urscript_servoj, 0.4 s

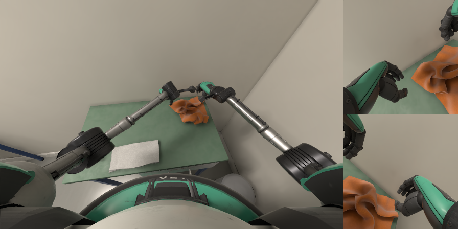R joints 29 34 -38 83 29 -31 16, 614 -177 908, 35 11 -93, 89 29 36, 23, tips 16 30 123, 21 67 125, 4 68 125, -13 68 122, -28 71 109. L joints 40 9 -53 80 -1 -77 62, 556 11 910, 7 2 -100, -98 -19 -8, 29, tips 15 -25 124, 21 -68 125, 4 -69 125, -12 -70 122, -28 -72 109. Torso joints 371. Base. Head 0 53. Camera 85 0 1420, 59 0 -81, 0 -100 0
servoj([0.5104, 0.5913, -0.6666, 1.4491, 0.5034, -0.5456, 0.2773]) # right
rq_move(195) # right
set_thumb([0.016, 0.030, 0.123]) # right
set_index([0.021, 0.067, 0.125]) # right
set_middle([0.004, 0.068, 0.125]) # right
set_ring([-0.013, 0.068, 0.122]) # right
set_little([-0.028, 0.071, 0.109]) # right
servoj([0.6894, 0.1549, -0.9326, 1.4007, -0.0203, -1.3513, 1.0866]) # left
rq_move(178) # left
set_thumb([0.015, -0.025, 0.124]) # left
set_index([0.021, -0.068, 0.125]) # left
set_middle([0.004, -0.069, 0.125]) # left
set_ring([-0.012, -0.070, 0.122]) # left
set_little([-0.028, -0.072, 0.109]) # left
set_torso([0.371])
set_base([0.000, 0.000, 0.0000])
set_head([0.0009, 0.9199])

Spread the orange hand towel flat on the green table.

servoj([0.6158, 0.4515, -0.7430, 1.0994, 0.5468, -0.3211, 0.1893]) # right
rq_move(180) # right
set_thumb([0.015, 0.025, 0.124]) # right
set_index([0.021, 0.068, 0.125]) # right
servoj([0.7306, 0.0838, -0.9332, 1.2262, -0.0411, -1.2685, 1.1063]) # left
rq_move(175) # left
set_thumb([0.015, -0.024, 0.125]) # left
set_index([0.021, -0.069, 0.125]) # left
set_little([-0.027, -0.072, 0.109]) # left
set_base([0.000, 0.000, 0.0001])
set_head([0.0015, 0.9186])
